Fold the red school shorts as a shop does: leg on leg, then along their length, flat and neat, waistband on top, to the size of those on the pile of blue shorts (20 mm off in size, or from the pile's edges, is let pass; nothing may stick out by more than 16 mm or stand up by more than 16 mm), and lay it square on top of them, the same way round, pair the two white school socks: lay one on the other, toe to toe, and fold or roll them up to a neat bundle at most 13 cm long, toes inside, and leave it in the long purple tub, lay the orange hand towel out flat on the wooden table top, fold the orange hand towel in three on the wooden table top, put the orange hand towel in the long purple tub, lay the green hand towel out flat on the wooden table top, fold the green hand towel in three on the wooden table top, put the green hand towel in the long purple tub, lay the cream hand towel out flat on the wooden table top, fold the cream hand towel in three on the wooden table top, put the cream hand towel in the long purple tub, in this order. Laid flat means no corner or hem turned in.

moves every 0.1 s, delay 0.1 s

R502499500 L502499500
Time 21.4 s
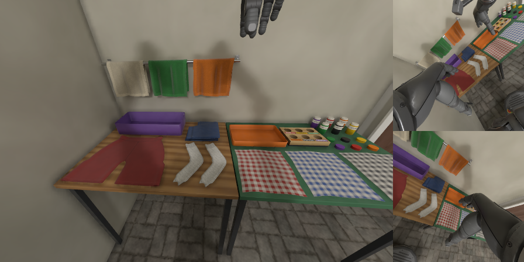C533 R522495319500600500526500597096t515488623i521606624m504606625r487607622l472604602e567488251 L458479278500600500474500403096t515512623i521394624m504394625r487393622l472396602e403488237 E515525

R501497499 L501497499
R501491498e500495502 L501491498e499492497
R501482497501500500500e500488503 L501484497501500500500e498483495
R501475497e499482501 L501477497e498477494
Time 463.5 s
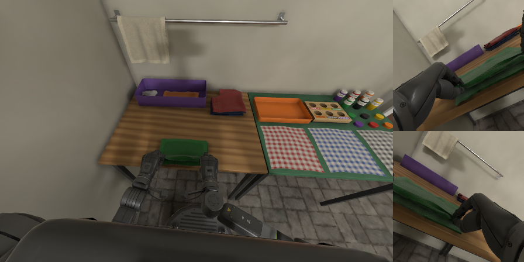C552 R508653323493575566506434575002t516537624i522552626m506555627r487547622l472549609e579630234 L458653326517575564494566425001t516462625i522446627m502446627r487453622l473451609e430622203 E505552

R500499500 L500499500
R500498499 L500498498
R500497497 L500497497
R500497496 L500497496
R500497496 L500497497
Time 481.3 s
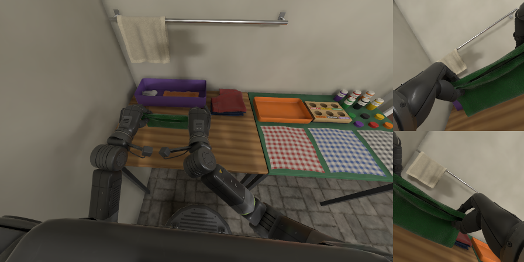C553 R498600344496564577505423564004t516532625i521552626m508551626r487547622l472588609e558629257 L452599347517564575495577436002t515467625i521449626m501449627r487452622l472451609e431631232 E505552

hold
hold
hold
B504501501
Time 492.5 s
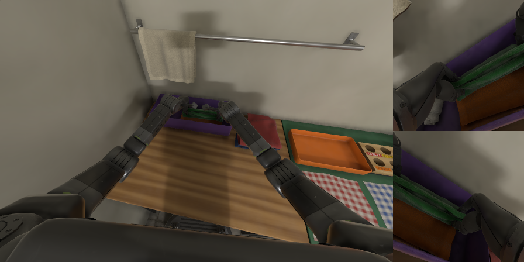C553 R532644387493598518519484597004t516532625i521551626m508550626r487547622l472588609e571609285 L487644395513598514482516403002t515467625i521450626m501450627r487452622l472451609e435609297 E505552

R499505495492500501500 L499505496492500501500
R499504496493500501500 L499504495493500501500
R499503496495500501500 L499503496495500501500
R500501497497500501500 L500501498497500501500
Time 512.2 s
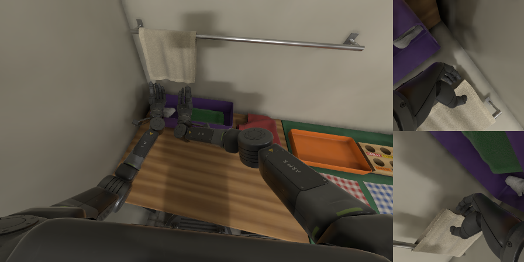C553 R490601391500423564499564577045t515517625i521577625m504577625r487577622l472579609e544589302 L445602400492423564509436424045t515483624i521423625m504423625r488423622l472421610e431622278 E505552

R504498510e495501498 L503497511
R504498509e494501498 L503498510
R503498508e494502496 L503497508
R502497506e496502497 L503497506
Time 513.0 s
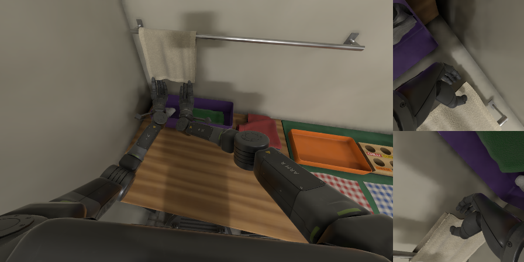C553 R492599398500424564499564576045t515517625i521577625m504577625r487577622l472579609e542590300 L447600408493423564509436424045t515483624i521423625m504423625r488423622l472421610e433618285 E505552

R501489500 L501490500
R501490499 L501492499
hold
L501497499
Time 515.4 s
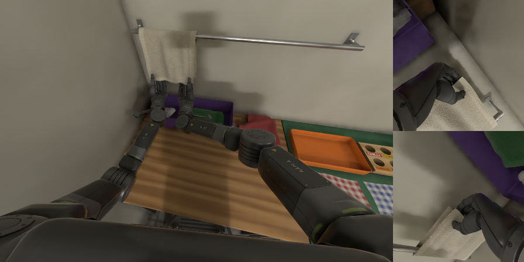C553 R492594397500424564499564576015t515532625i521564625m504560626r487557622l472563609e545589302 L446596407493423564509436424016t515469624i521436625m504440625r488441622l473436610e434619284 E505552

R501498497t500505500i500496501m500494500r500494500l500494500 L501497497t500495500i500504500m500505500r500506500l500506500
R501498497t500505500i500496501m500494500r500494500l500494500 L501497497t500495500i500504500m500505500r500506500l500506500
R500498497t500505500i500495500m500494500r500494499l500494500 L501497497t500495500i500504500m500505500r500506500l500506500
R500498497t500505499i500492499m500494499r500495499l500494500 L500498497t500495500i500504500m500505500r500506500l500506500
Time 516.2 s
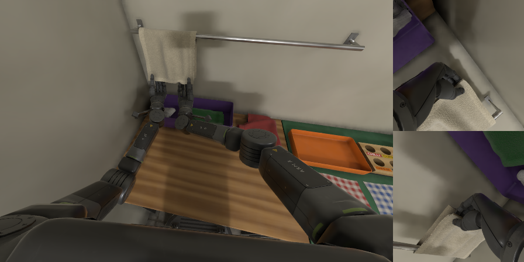C553 R491594396500424564499564576001t515537626i521555626m504552627r487547621l472550610e546589302 L446595406493423564509436424002t515463626i521444626m504448627r488452622l472450609e433620283 E505552

Ri500492498 Lt500495498i500507499m500504498
Rt501514496i499495498m500495497 Li500507499
Rt502527490i498489495m501491496 Lt500495498i499507498
Rt504539482i497483491m502488494 Lt502481494i499508497m501507497
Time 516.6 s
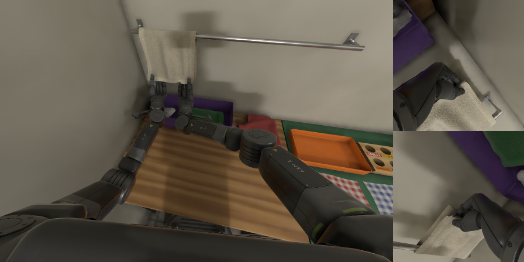C553 R492594396500424564499564576000t515537625i521552626m503551626r487547621l473549610e546589302 L446595405493423564509436424001t515465626i521450626m504449627r488453622l472451609e433620282 E505552

Rt505540480i498480490m502487493 Lt503467487i498512494m501511495
Lt505457479i498517491m501513493
Lt505458479
Li499518491m501513493
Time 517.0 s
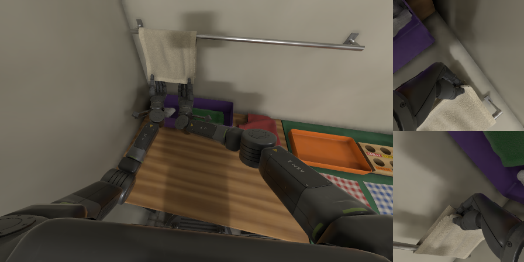C553 R492594396500424564499564576000t516540625i521554626m502550626r487547621l473549610e546589302 L446595406493423564509436424000t516462626i521450626m507449627r488453622l472451609e433620282 E505552

hold
hold
hold
hold
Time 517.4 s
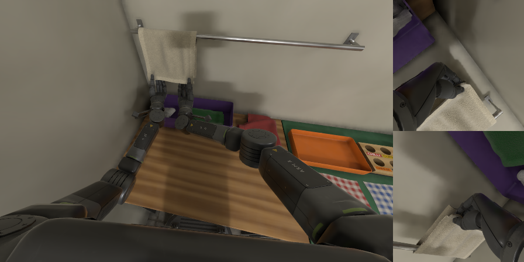C553 R491594396500424564499564576000t516541625i521554626m502549626r487547621l473549610e546589302 L446595405493423564509436424000t516460625i521448626m502453626r488453622l472451609e433620282 E505552

hold
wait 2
R502496495 L501495496
R503493492499499500500 L502491493499500500500
R504490489i498478490 L503489491e497502495
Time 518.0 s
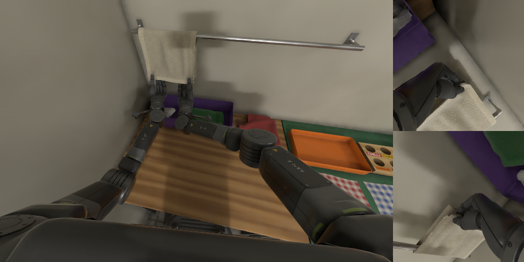C553 R491594395500424564499564576000t516541625i521554626m502549626r487547621l473549610e546589302 L446595405493423564509436424000t516460625i521448626m502453626r488453622l472451609e433620282 E505552

R504488488499500500500 L504488490498500500500e493501496
R504488488498500500500 L504487490498500500500
R504487488 L505486489498500500500
R505486488498500500500 L505485489498500500500
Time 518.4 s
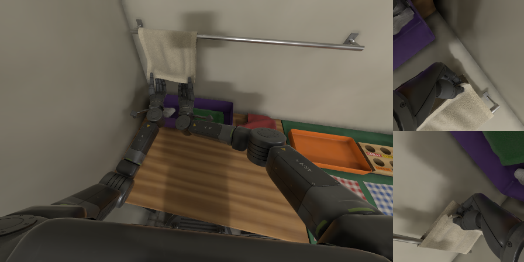C553 R493589391499426567499567574000t516541625i521554626m502549626r487547621l473549610e555589303 L447590401492425566509433426000t516460625i521448626m502453626r488453622l472451609e432621280 E505552

R506485488 L506483489498500500500
R507483488498500500500 L506482489498500500500
R508482488498500500500 L507481489497500499500
R510481488497500500500 L509480489497500499500
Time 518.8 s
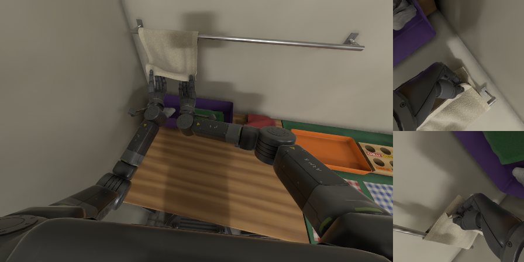C553 R495583386499428569499569572000t516541625i521554626m502549626r487547621l473549610e561587303 L450584397492428569509431428000t516460625i521448626m502453626r488453622l472451609e428621279 E505552

R510480488497500500500 L509478489497501500500
R511478489497500500500e516489503 L510478489497502500500
R511477489497500500500e516488503 L510477490497502500500
R512476490497500500500e515489503 L510476490497501500500
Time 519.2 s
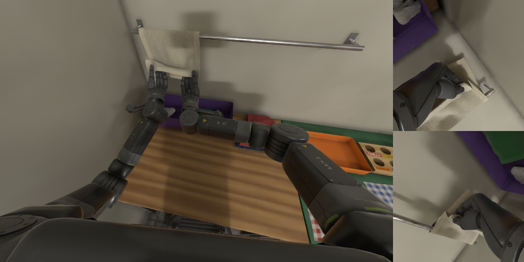C553 R499576382499431573499573569000t516541625i521554626m502549626r487547621l473549610e568583304 L453576393493431572507427432000t516460625i521448626m502453626r488453622l472451609e425619281 E505552

R511479491497500500500e513491502 L510477491497501500500
R508485494 L507484494
hold
hold
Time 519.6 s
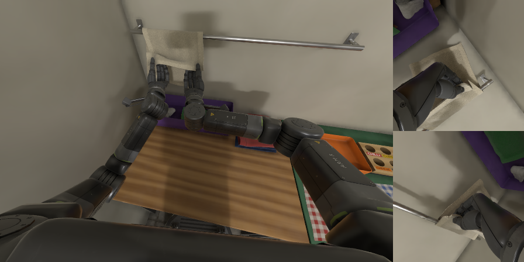C553 R502569380498434575499575566000t516541625i521554626m502549626r487547621l473549610e572581305 L456569391494434575506425434000t516460625i521448626m502453626r488453622l472451609e424617284 E505552

hold
hold
hold
hold
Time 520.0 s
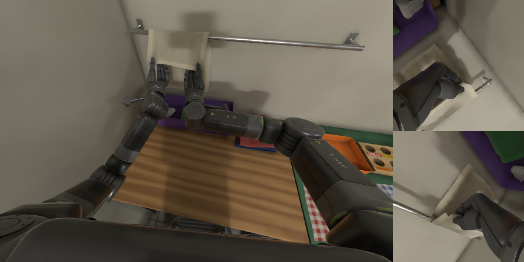C553 R502569380499434575499575566000t516541625i521554626m502549626r487547621l473549610e572581305 L456569391494434575506425434000t516460625i521448626m502453626r488453622l472451609e425617284 E505552

hold
hold
hold
hold
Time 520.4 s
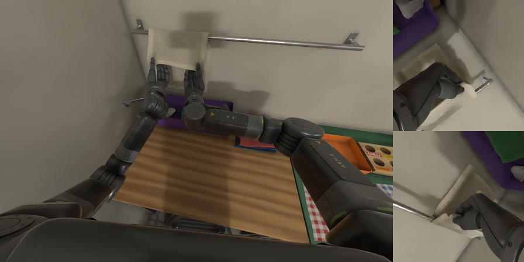C553 R502569380499434575499575566000t516541625i521554626m502549626r487547621l473549610e572581305 L456569391494434574506425434000t516460625i521448626m502453626r488453622l472451609e425617284 E505552

hold
hold
hold
hold
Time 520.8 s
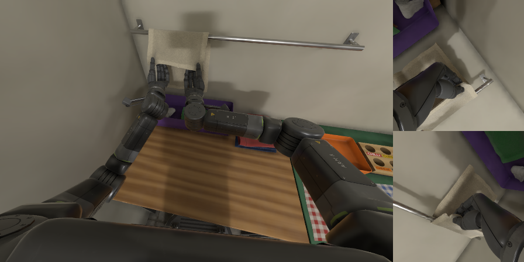C553 R502569380499434575499575566000t516541625i521554626m502549626r487547621l473549610e572581305 L456569391494434574506425434000t516460625i521448626m502453626r488453622l472451609e425617284 E505552

hold
R502497498 L501497498500501500500
R505489496498500500500 L505489495498501499500
R509480493497500500500 L508480493497502499500
R511475491496500501500 L511474492497502500500
R511474491496500501500 L510474492496502500500
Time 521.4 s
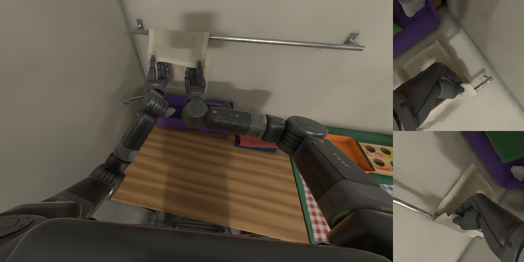C553 R504565378499435576499576565000t516541625i521554626m502549626r487547621l473549610e574579305 L458565389495435576504424435000t516460625i521448626m502453626r488453622l472451609e424616286 E505552

R511474492497500500500 L510473492496502500500
R510475493497500500500 L510474493496502500500
R511475494497500500500 L510474494497502500500e508489516
R510475495497500500500 L509475495497502500500e510489515
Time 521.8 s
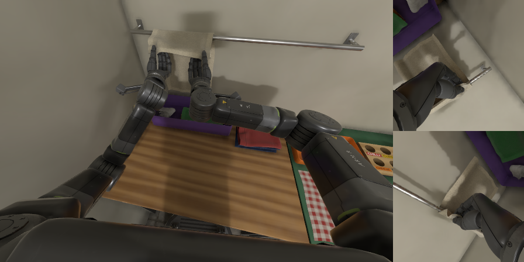C553 R508554376499440580499580560000t516541625i521554626m502549626r487547621l473549610e579572306 L462554387497440580502420440000t516460625i521448626m502453626r488453622l472451609e426610294 E505552

R509476495497500500500 L508476496497501500500
R509476496497501500500 L508475496497501500500
R508477496498500500500 L507477496498502500500
R507478497498500500500 L506478497498502500500
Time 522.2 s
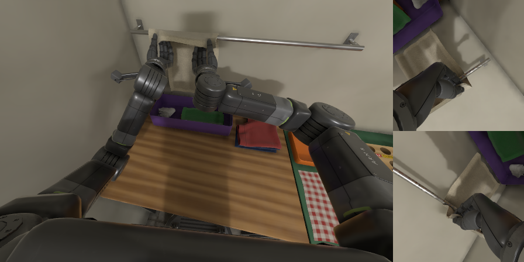C553 R511545374499444583499583556000t516541625i521554626m502549626r487547621l473549610e581567306 L466544385499444583501417444000t516459625i521448626m502453626r488453622l472451609e429605300 E505552

R507479497498500500500 L506478497498501500500
R506480497498500500500 L506479498498501500500
R506481497 L506481498498501500500
R506482497499500500500 L504482498498501500500
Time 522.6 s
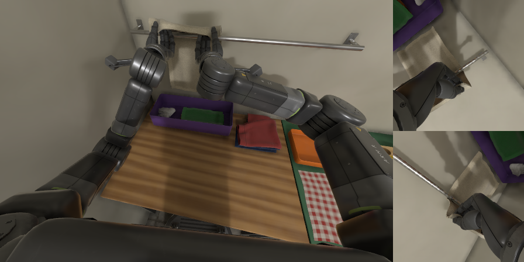C553 R514538374499446584500584554000t516541625i521554626m502549626r487547621l473549610e582563307 L468537385501446584500416446000t516459625i521448626m502453626r488453622l472451609e431600304 E505552

R505484497499500500500 L504483497
R504485497499500501500 L503485497499501500500
R504486498499500501500 L503487498e508492507
R503488498499500500500 L502488498499501499500
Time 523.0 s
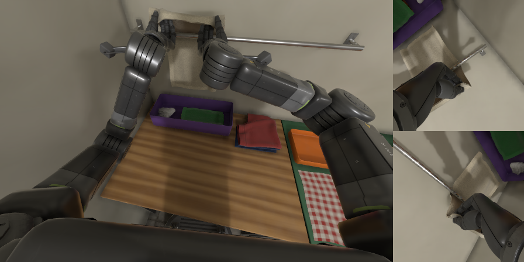C553 R515531373499447585499585553000t516541625i521554626m502549626r487547621l473549610e583559307 L470531384502448585500415448000t516459625i521448626m502453626r488453622l472451609e433595308 E505552

R502492498 L502492498
L501496498500500500500
L500499499
hold
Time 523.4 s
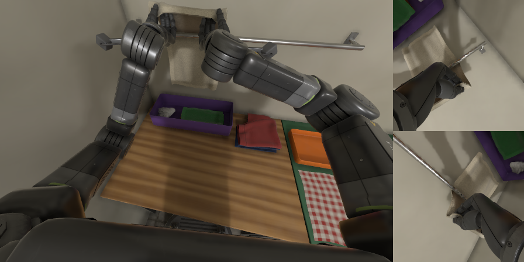C553 R516528373499448586499586552000t516541625i521554626m502549626r487547621l473549610e583557307 L470528384502448586499414448000t516459625i521448626m502453626r488453622l472451609e435593309 E505552

hold
hold
R501499499
B495499498
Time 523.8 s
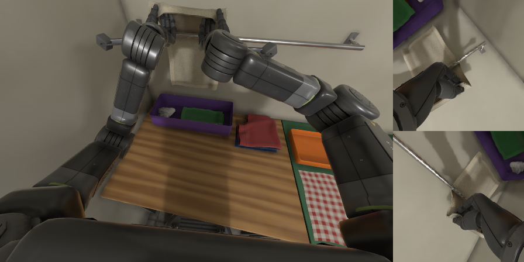C553 R516528373499448586499586552000t516541625i521554626m502549626r487547621l473549610e583557307 L470528384502448586499414448000t516459625i521448626m502453626r488453622l472451609e435593309 E505552

B485497494
B471493489
B458490485
B448488482
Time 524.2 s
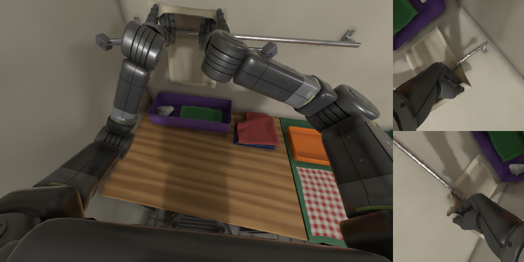C553 R516529372499449586500586551000t516541625i521554626m502549626r487547621l473549610e584557304 L470529383502449586499414449000t516459625i521448626m502453626r488453622l472451609e435593307 E505552

B442488479
B438487478
B440487478
B445488480
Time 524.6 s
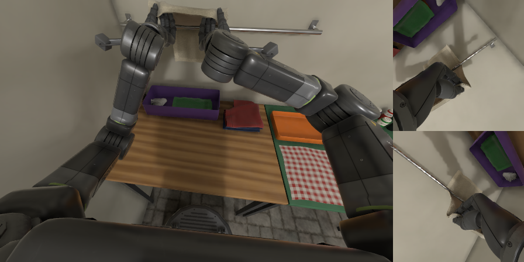C553 R516528373499448585499585552000t516541625i521554626m502549626r487547621l473549610e584557304 L470528384502448585499415448000t516459625i521448626m502453626r488453622l472451609e435593307 E505552

B453490482
B463492486
B476495491
B489498496
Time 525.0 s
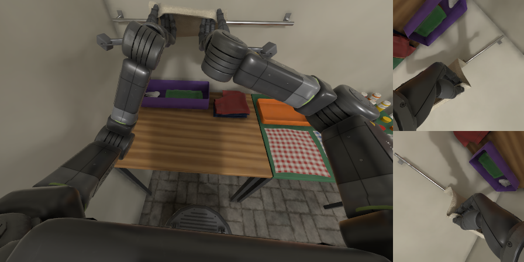C552 R516528374499448585499585552000t516541625i521554626m502549626r487547621l473549610e583557309 L470528385502448585499415448000t516459625i521448626m502453626r488453622l472451609e434593311 E505552

hold
hold
hold
hold
